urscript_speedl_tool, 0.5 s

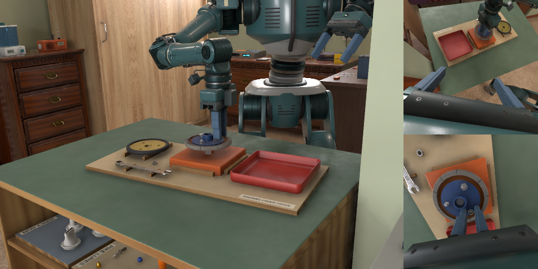R 35 304 993, 1 100 0, 51 0 86, 18. L 332 126 1067, -56 80 -22, -36 1 93, 110. Base. Camera 396, -1 30 96, 100 4 0

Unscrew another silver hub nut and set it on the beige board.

speedl(in_tool([0.000, 0.000, 0.000, 0.00, 0.00, -0.06]), a=5) # right
rq_move(238) # right
speedl(in_tool([0.000, 0.000, 0.000, 0.00, 0.00, 0.00]), a=5) # left
rq_move(0) # left
set_base([0.000, 0.000, 0.000])
